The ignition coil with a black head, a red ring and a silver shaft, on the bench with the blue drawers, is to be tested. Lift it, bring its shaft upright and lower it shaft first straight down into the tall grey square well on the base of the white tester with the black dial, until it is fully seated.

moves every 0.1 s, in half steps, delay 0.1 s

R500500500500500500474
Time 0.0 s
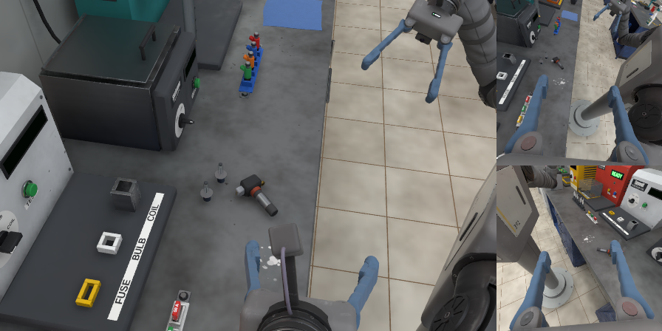C547 R574638432449547428415483550124e657674477 L522620323521556581598491481124e512661239

R487504499500504496500
R463512497500512488500
R431522495499524477500
R404532494499534469500
R384542494499542461500e420468528
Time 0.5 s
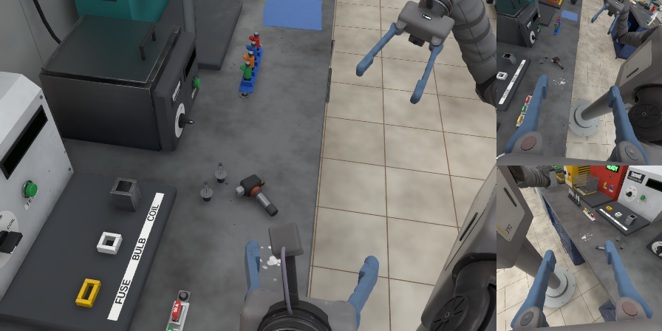C547 R568640432448551431418490556098e655673479 L522620323521556581598491481124e512661239

R368550494499550453500e395464528
R359556493498556446500e373462522
R355560491499562444500e359456514
R358564491500566440500e350454505
R363566491501568438500e345450493
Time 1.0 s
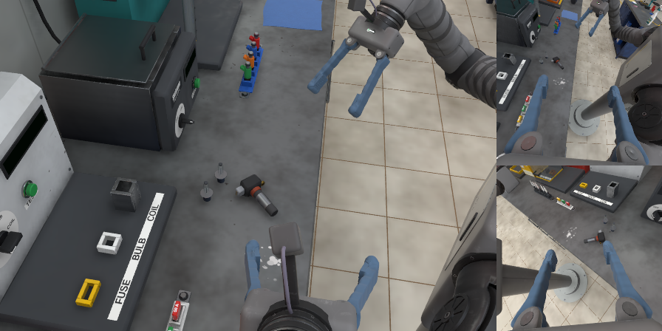C547 R542650431448568449442516580098e635665484 L522620323521556580598491481124e512660239

R370568490500570436500e345448481
R380570492500570436500e348448471
R392572492500572436500
R404574491503572435500
R415574488501570434500e378444451
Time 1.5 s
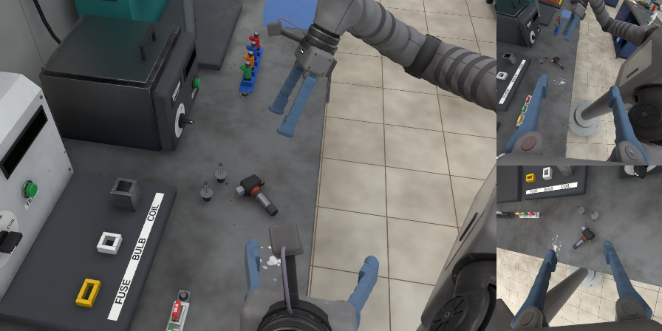C547 R516665429466589470501532595098e600654479 L522620323521556580598491481124e512660239

R426574488501570434500e389440448
R440574489500570436500e401438448
R450574490502570436500
R464570491501566438500
R475566491500562443500e428468441
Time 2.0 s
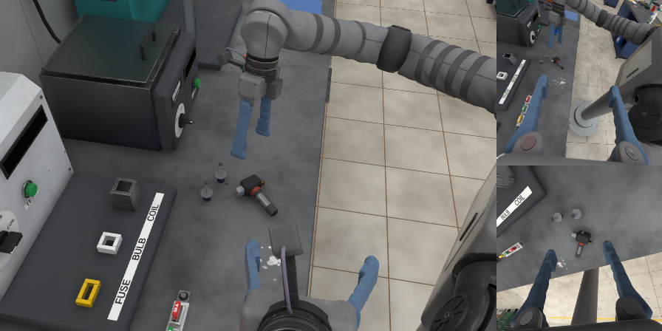C547 R503680427498597478556520581098e579643469 L522620323521556580598491481124e512660239

R484558491501554450500
R491550492500546459500
R497542494501532470500
R498538495
R500528496499508493500
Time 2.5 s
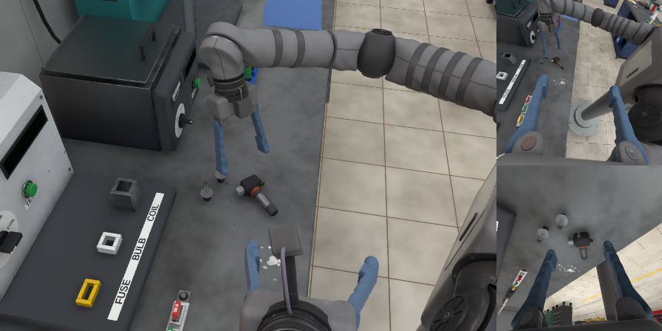C547 R501690425518595475580501560098e570641460 L522620323521556581598491481124e512661239

hold
R501508498
hold
hold
hold
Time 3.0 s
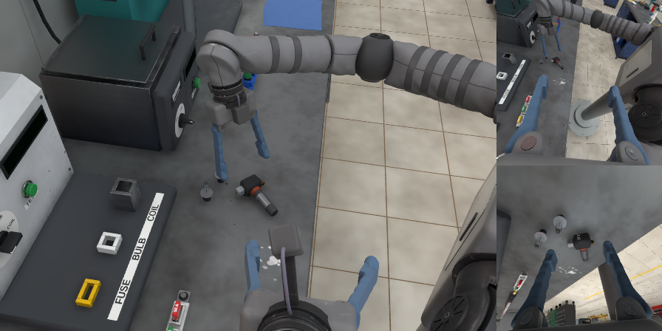C547 R502692425519595474580500559098e570642460 L522620323521556581598491481124e512661239

R501514498
R504530493
R507550488
R509558484502500501489
R511560485
R510556487
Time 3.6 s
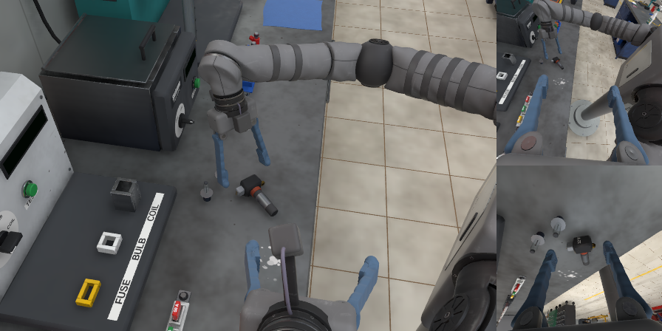C547 R502699423519595474580500559098e571647459 L522620323521556581598491481124e512661239

R509546489
R506534490
R504522493
R502514497500500500460
R501508498500500500460
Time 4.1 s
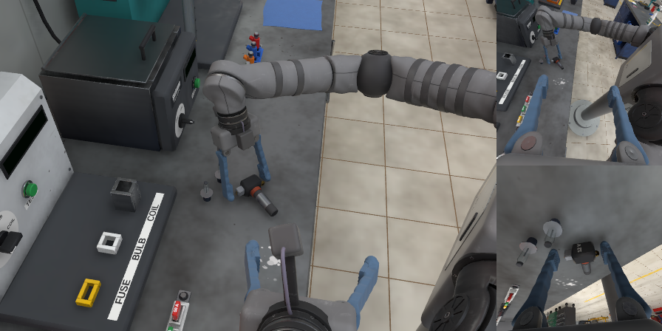C547 R504707421519595475581500559082e572653459 L522620323521556581598491481124e512661239

R501506498500500500460
R501504498500500500490
R501504498500500500490
R501504498500500500490
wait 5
R500476500
R497446501502496505500
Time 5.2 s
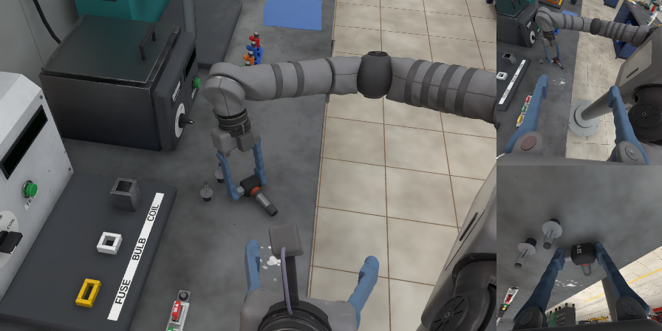C547 R504708421519595475580500559061e572653459 L522620323521556581598491481124e512661239

R489404499505486519500e503458520
R479376497508474534500
R463356493513464551500
R446348490516456562500
R426350481518450570500
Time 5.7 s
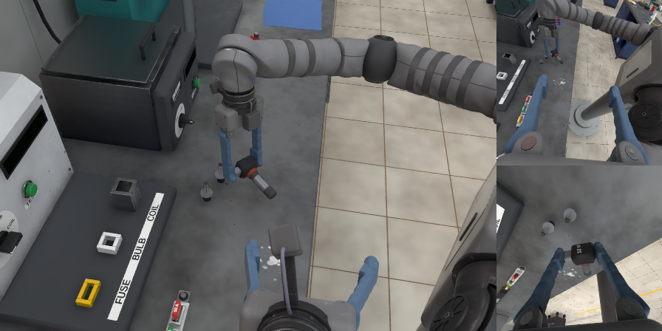C547 R500688421503598482570511570061e573645463 L522620323521556581598491481124e512661239

R405358473518448574500
R383374468518446577500
R365390462518446577500e485484487
R351412459519444580500
R342430454519444580500
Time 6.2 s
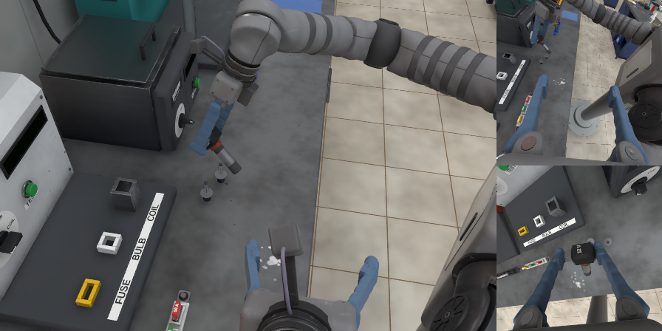C547 R479663415459590488530526592061e572636464 L522620323521556581598491481124e512661239

R339452452520444583500
R339472452520444583500
R356496457519446580500
R378514463516450573500
R413530471514458565500
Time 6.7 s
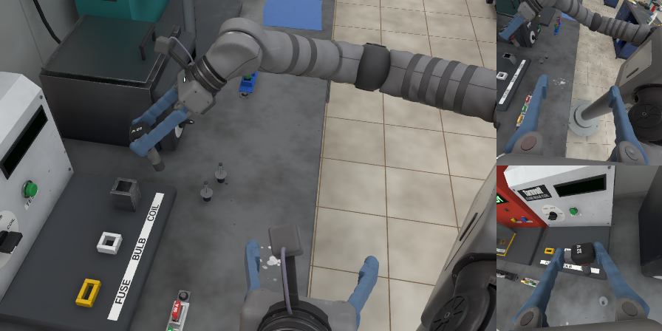C547 R448655407425561475480515597061e568646456 L522620323521556581598491481124e512661239

R439536482512466553500
R465540489507480536500
R480538495
R490530497501496507500
hold
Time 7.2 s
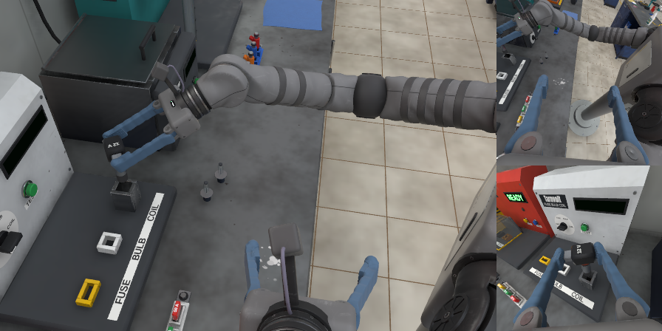C547 R438661403416540464461500592061e569661450 L522620323521556581598491481124e512661239

hold
hold
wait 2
R502506501
R503512499
R503522499
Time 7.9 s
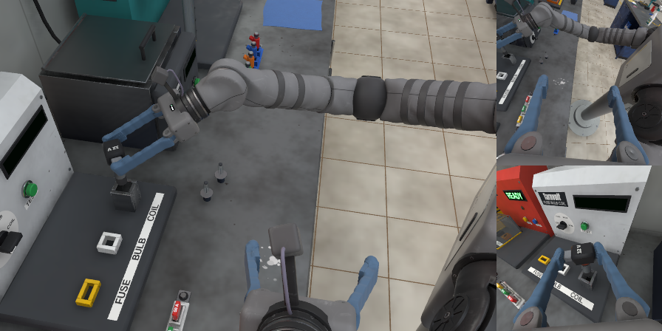C547 R438663403416540463460500592061e569662450 L522620323521556581598491481124e512661239

R503530499
R502540501
R502546501
R500552500
R500552500
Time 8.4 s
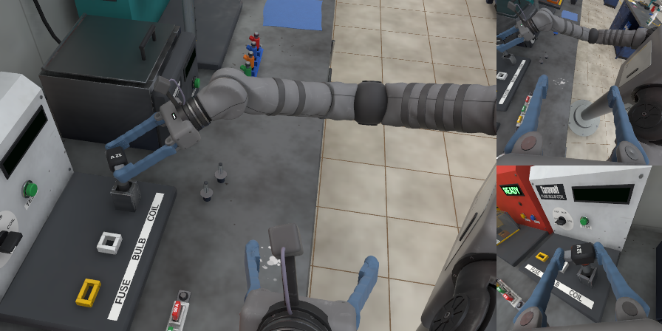C547 R438670403416540463460500592061e571666449 L522620323521556581598491481124e512661239

R500548500
R500544500
R500538500
R501530498
R501524498
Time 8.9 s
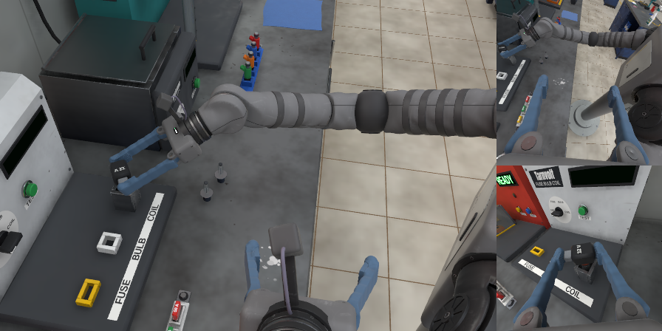C547 R438679403416540463460500592061e572671447 L522620323521556581598491481124e512661239

R500518500
R500510500
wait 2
R500508500500500500536
R502506501
R502504501
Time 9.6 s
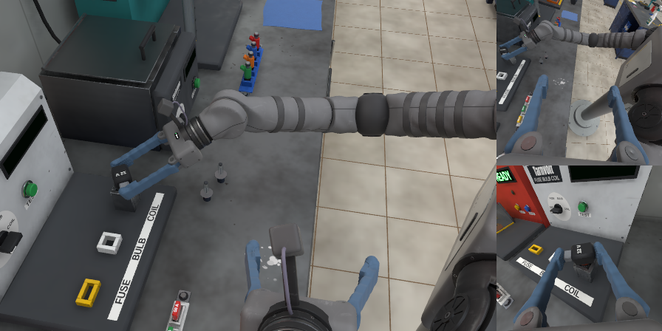C547 R438681403416539463460500592061e573671447 L522619323521556581598491481124e512661239

R502502501
R500494500
R502492501
R512488507
R527482513
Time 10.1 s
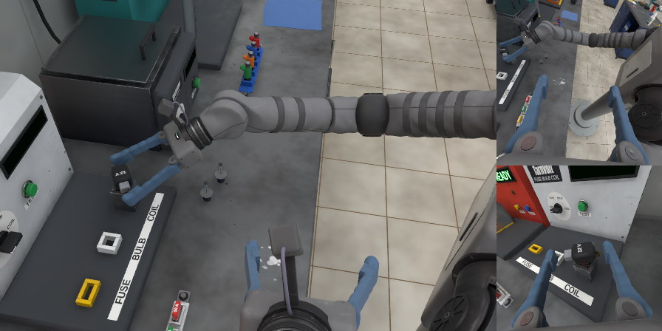C547 R438681403416539463460500592097e573671448 L522620323521556581598491481124e512661239

R547468522
R564454529
R574436533
R577426535
R568420530
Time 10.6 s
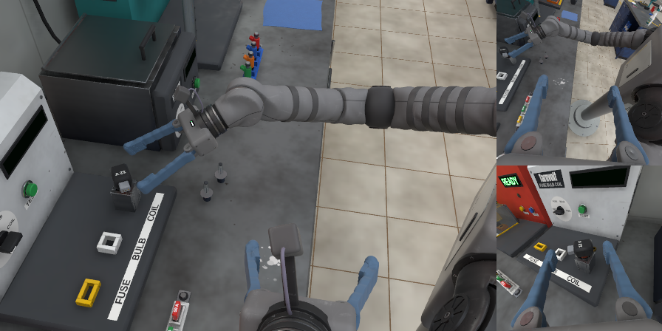C547 R447674407415539464460500592097e579671455 L522620323521555581598491481124e512661239

R557424525
R540436518e517478530
R528452511
hold
R508484502
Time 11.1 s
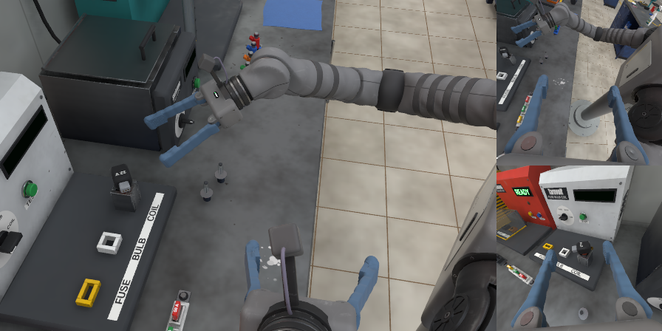C547 R458661412416539463460500592097e585667464 L522620323521555581598491481124e512661239

hold
hold
hold
hold
hold
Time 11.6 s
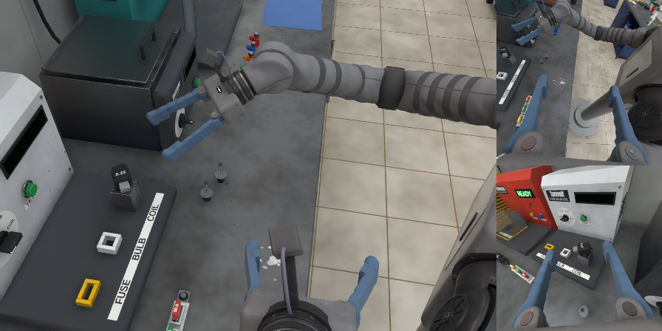C547 R459659412416539463460500592097e585666465 L522620323521556581598491481124e512661239

hold
hold
hold
hold
hold
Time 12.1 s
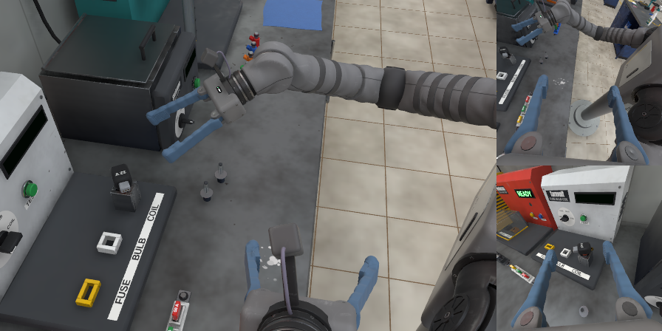C547 R459659412416539463460500592097e585666465 L522620323521556581598491481124e512661239

done
